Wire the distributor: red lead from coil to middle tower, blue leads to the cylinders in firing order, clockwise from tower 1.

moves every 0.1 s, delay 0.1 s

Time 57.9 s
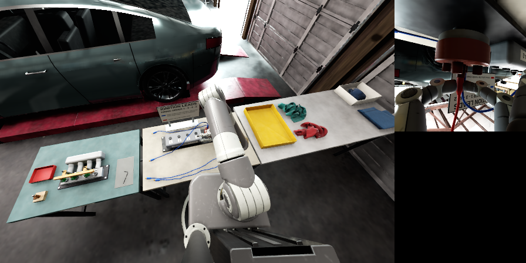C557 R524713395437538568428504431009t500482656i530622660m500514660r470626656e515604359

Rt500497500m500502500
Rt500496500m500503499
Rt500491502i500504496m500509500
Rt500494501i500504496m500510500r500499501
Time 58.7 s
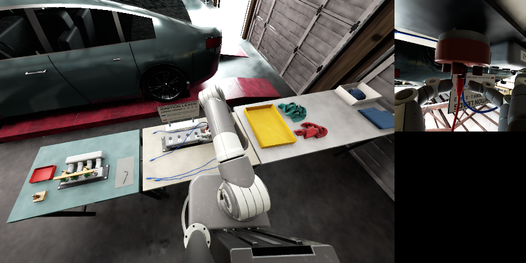C557 R525712394437538568428504431026t500474657i530619662m500524660r470625657e516603359

R516490483
R523489476i500503497
R528491473501498498500
R531492473502495495500
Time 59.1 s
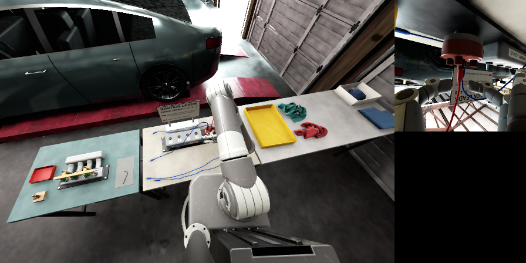C557 R534708384437539568428506430026t500474657i530616664m500524660r470625657e527599360

R531493477503490490500
R531494481505486485500i500506495
R531494485506484483500
R531494487506482482500e512489497
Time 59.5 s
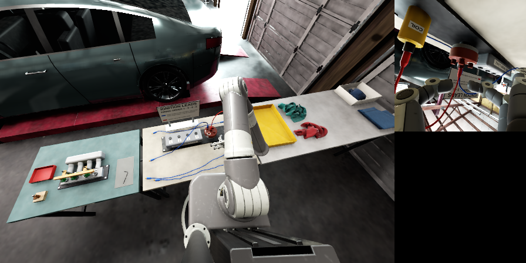C557 R548705375434547559445524420026t500474657i530617664m500524660r470625657e538594359

R531494488506481482500i500505496e509491497
R531494488507481483500i500505496
R531494489507480484500i500505496
R531494491507480484500i500504496
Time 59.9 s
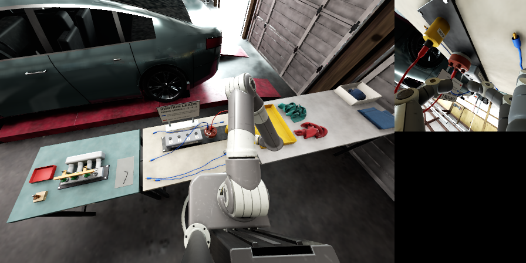C557 R561703370433559545479543412026t500474657i530622660m500524660r470625657e544589358

R530494498507479485500i500503497
R529496505507479486500
R529497511508479486500
R529497515508479487500
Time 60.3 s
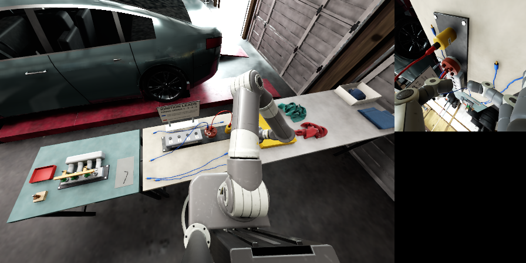C557 R574701370435569531518554418026t500474657i530624657m500524660r470625657e547586356

R529497517508479488500e505502500
R529498518508478488500
R529498518509478488500
R529497517509478489500
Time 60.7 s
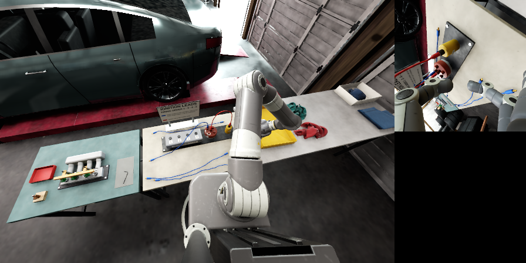C557 R588700378440578519553557437026t500474657i530624657m500524660r470625657e551587356

R526497518509478489500
R522498521510478489500
R513499525510478490500
R506499529509478490500e494505503
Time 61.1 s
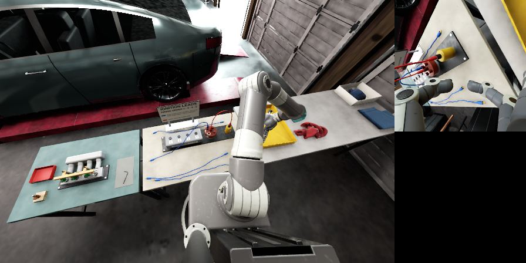C557 R597699387447584511578553469026t500474657i530624657m500524660r470625657e555587355

R502500532509478490500e490506504
R498500533509478490500
R497499534509478491500
R497499534509477491500
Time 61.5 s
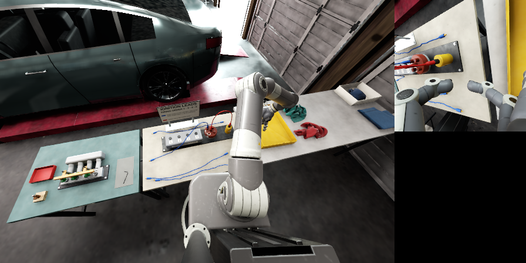C557 R598699401457590506590543505026t500474657i530624657m500524660r470625657e551589357

R497500534509477490500
R496501533509477490500
R492501531508478490500e486505503
R489503529508478490500e481505503
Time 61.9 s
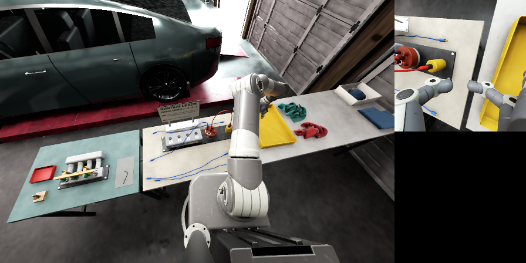C557 R596700416468595504587527542026t500474657i530625657m500524660r470625657e547592358

R483505526507477489500
R478506524507477489500
R475507523506477489500
R476507522506477489500
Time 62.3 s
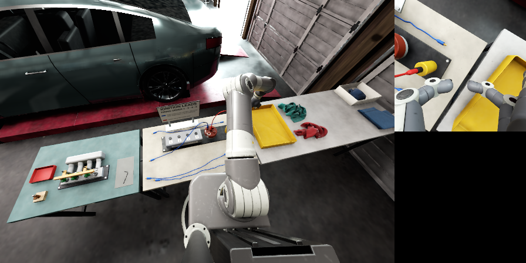C557 R588703427482598505569509572026t500474657i530625657m500524660r470625657e538593359

R475508521505477489500
R475508521504477488500
R474508518504477488500e469505498
R474508513503477488500e468504497
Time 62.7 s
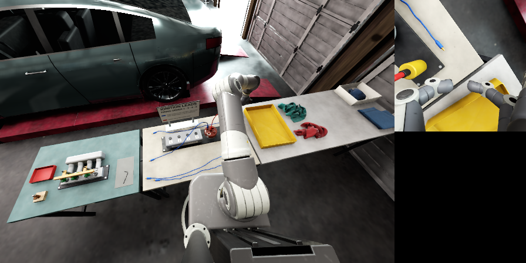C557 R577706436497600508539494592026t500474657i530625657m500524660r470625657e526594359

R474510503502477487500e465499494
R474511494502477487500e462494491
R473511488501477487500
R473512485500477487500
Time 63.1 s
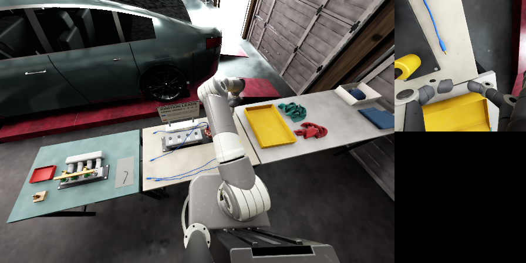C557 R566711435512598512503487599026t500474657i530625657m500524660r470625657e510593355

R474513484498478487500
R476514485498480488500
R481520488498485491500
R487524492498490493500
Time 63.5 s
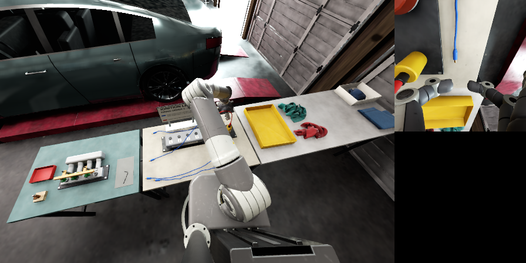C557 R556718429525596516471492595026t500474657i530625657m500524660r470625657e497593350

R494524496499495496500
R498521499e497515502
R500512500500500500500e499511502
hold
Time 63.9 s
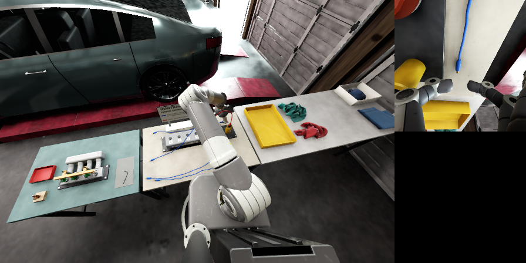C557 R554726427528595516466494594026t500474657i530625657m500524660r470625657e495599351

hold
hold
R500508500500499501500
R499517500500497501500
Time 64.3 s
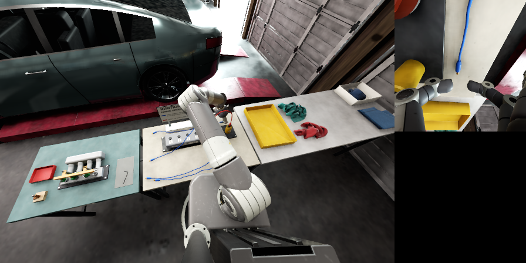C557 R554727428527595516466494594026t500474657i530625657m500524660r470625657e495599351

R499522499500497500500
R500521499500497500500
R499517501
R500512503
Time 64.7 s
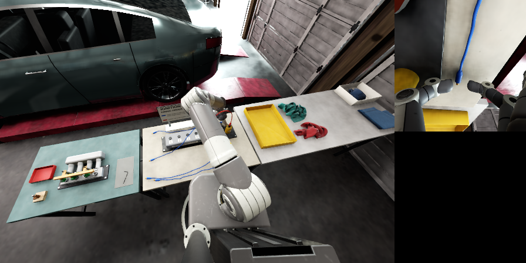C557 R554736428526595517462494592026t500474657i530625657m500524660r470625657e498604353

R498508505
R497504508
R496503511
R495504512t500501501
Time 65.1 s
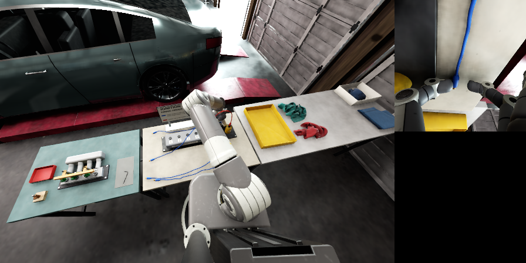C557 R552738431526595517462494592027t500474657i530625657m500524660r470625657e498608354

R497504510
R499502506
R500503502
R500505499
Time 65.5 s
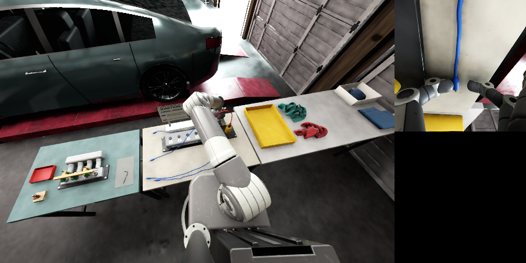C557 R552739434526595517462494592025t500475658i530625657m500524660r470625657e498611354

hold
R500504499
hold
Rt500498502
Rm500496500
Rt500498501m500495500
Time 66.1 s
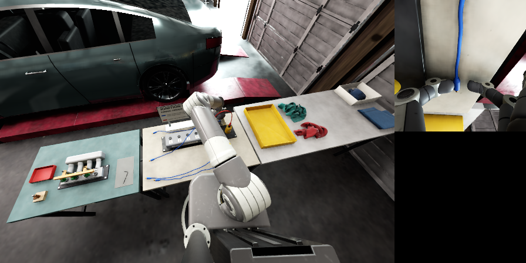C557 R552739434526595517462494592024t500476657i530625657m500523660r470625657e498611355

Rm500495500
Rm500495500
Rm500495500
Rm500495500
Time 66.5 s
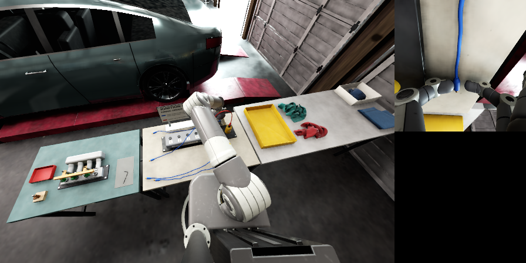C557 R552739434526595517462494592018t500476656i530625657m500517660r470625657e498611354

Rm500495500
Rm500495500
Rm500495500
Rm500495500
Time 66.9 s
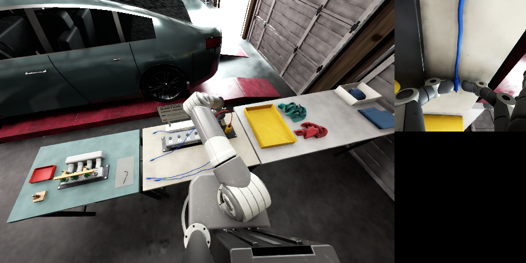C557 R552740434526595517462494592012t500476656i530625657m500511660r470625657e498611354

Rt500500502m500499500
Rt500506499i500497503m500493495r500496503
Rt500511496i500493506m500485489r500493506
Rt500514494m500480485r500493506
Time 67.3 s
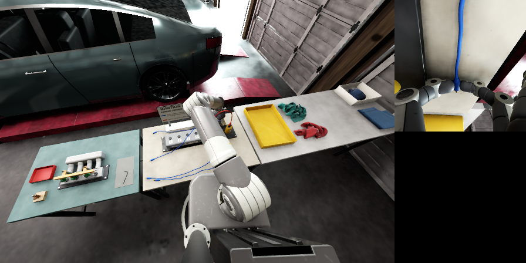C557 R552740433526595517462494592007t500478656i530622659m500508659r470621659e498611355

Ri500492506m500481487r500492506
Rt500515494i500492506m500478486r500492506
Ri500492506r500492506
Ri500492505r500492505
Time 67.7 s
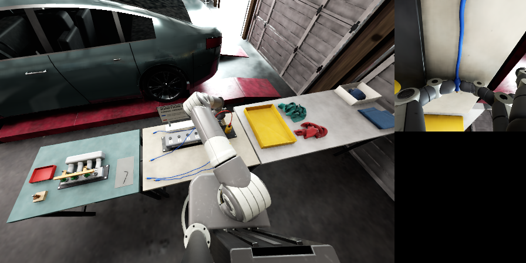C557 R552740433526595517462494592006t500479656i530613667m500508659r470612667e498611355

Ri500492505r500492505
Ri500508494r500509494
Ri500513490r500513490
Ri500513490r500513490
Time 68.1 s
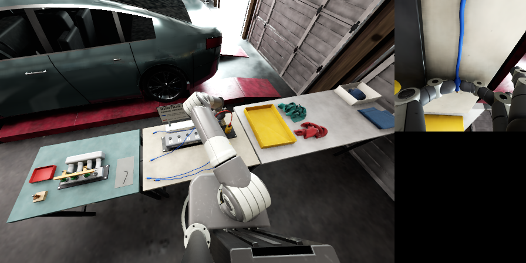C557 R552740433526595517462494592006t500479656i530614665m500508660r470615665e498611355

Ri500511491r500510491
hold
hold
Ri500502498
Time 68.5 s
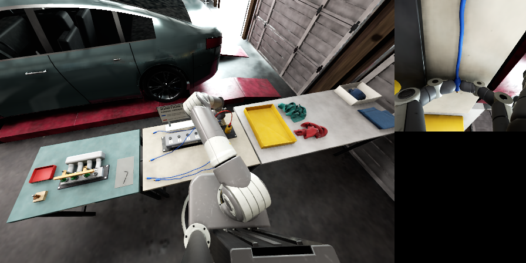C557 R552740433526595517462494592006t500479656i530625656m500508660r470625656e498611355

hold
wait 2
R499498500
R499492500e496495498
R499484500499500502500e500489499
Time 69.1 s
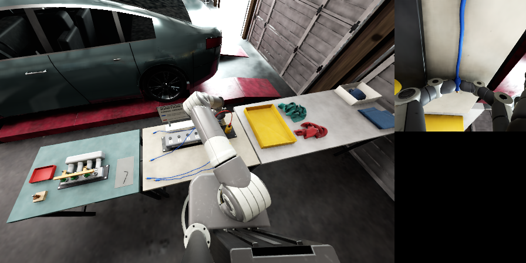C557 R552738433526595517462494592005t500480657i530626656m500508660r470625656e498610354

R499479499497499504500
R498477497494498508500
R496476496492498512500
R495477496491498513500
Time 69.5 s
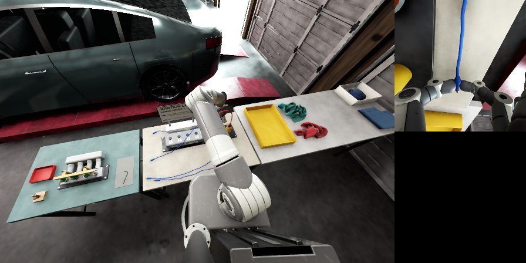C557 R550728432515598510460496592005t500480657i530626655m500508660r470625656e504600355

R495480495491498513500
R495481496491499514500
R495482496491499514500
R495482496492498513500
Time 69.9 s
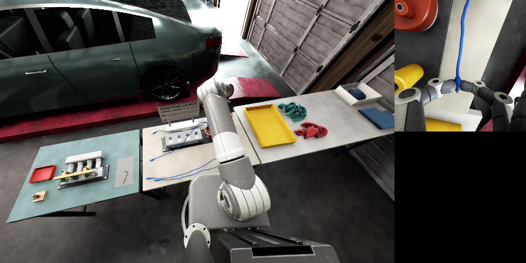C557 R547720430495600498458500591005t500480657i530626655m500508660r470625656e517595357

R495484495492498512500
R495484495492499513500
R495485495492499513500
R494487493491499513500
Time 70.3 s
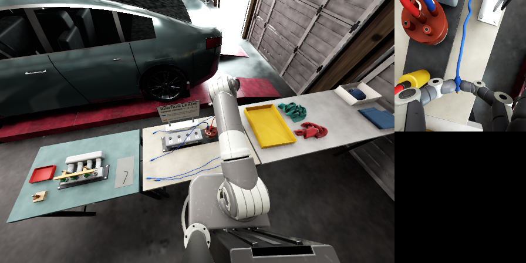C557 R545713427478597486456502590005t500480657i530626655m500508660r470625656e527595359

R492488491491499514500
R491490489491499514500
R490492486491499515500e519515504
R488493484491499516500e519515503
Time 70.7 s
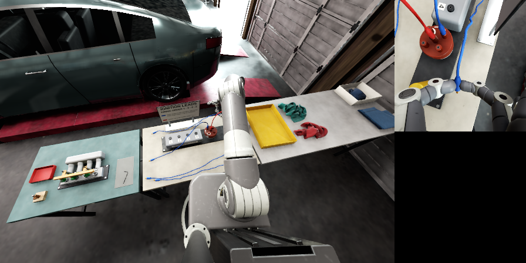C557 R540708422459587474453504588005t500480657i530626655m500508660r470625656e536599361

R487494484491499516500
R488494483491499516500
R488495482490499517500
R488495482490499517500
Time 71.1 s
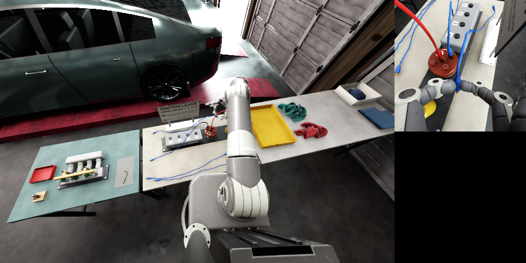C557 R534705415440571462450504587005t500480657i530626655m500508660r470625656e545605361

R490496483491499516500
R492496483491499516500
R494496483491499516500
R496496484492499516500
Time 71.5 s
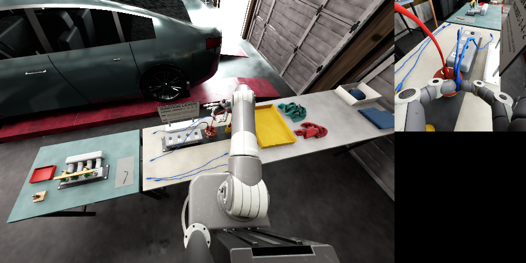C557 R530702407427550453448503585005t500480657i530626655m500508660r470625656e553614361

R496497485493499515500
R497497487493499514500
R497498489494499512500
R499499493496499507500
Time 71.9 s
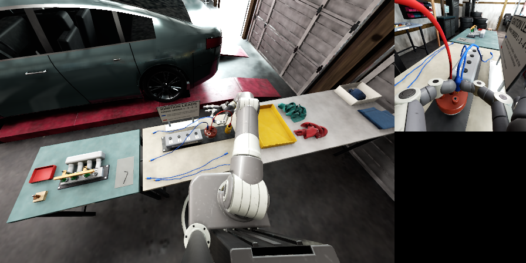C557 R529701401419529449446501584005t500480657i530626655m500508660r470625656e560624359

hold
R500500499500500501500
hold
hold
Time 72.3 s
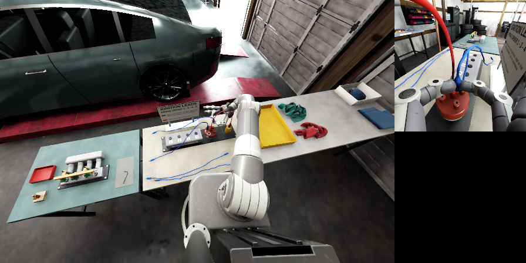C557 R529701401419527448446500584005t500480657i530626655m500508660r470625656e561625359

hold
hold
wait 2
R500505500e498506501
R500513500e498514501
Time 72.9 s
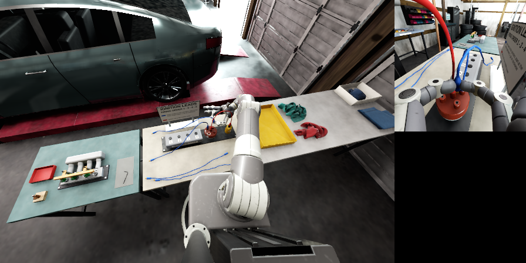C557 R529700401419527448446500584005t500480657i530626655m500508660r470625656e561626359

R499519500e499519500
R500517500e500517500
R500512500
Re500505500
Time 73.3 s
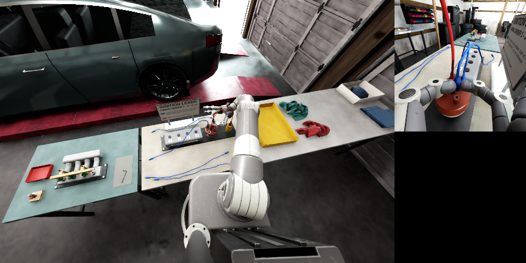C557 R529701401419527448446500584005t500480657i530626655m500508660r470625656e561626359

hold
hold
hold
hold
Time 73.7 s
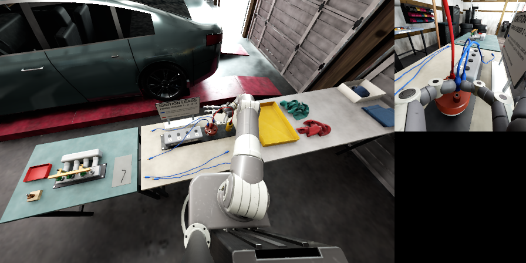C557 R528700401419527448446500584005t500480657i530626655m500508660r470625656e561625359

hold
R500502499498501502500
R500505499497503504500
R501506500497503503500e510514496
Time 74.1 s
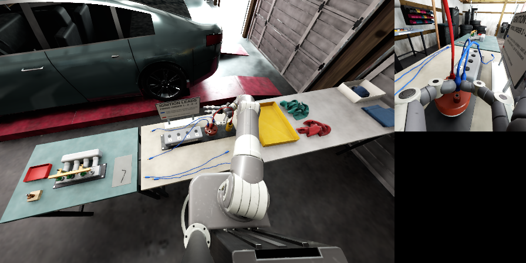C557 R529701401417523449448501585005t500480657i530626655m500508660r470625656e562628359

R500506500498502502500e509512496
R500505500
R499506499500500501500
R499504500
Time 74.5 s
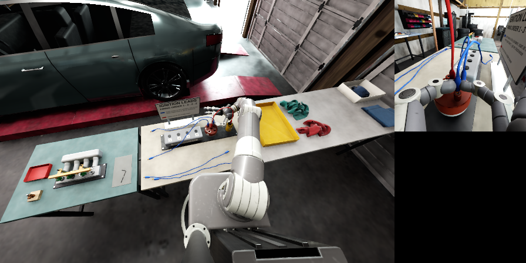C557 R528704401416521450449501586005t500480657i530626655m500508660r470625656e564633357

R500503500
hold
hold
R500504499
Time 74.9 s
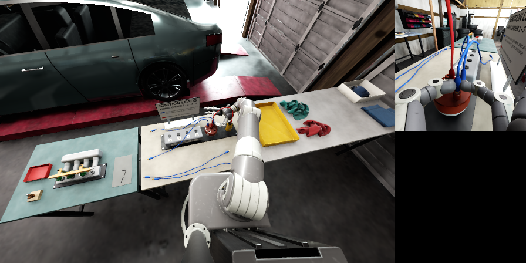C557 R528704401416521450449501586005t500480657i530626655m500508660r470625656e564633358

R501507499
R501508499
R500508499
R500510499
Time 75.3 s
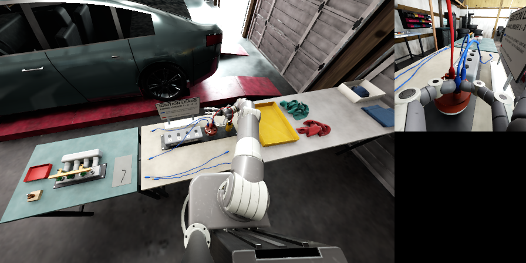C557 R528705401416521450449501586005t500480657i530626655m500508660r470625656e564636357

R499512499
R500512498
R501509499
R502509500
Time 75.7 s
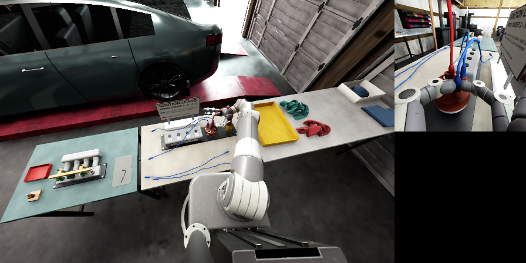C557 R529707402416521450449501586005t500479657i530626655m500508660r470625656e564638357

R503509500
hold
R501509499e503508497
R500508498e504505498
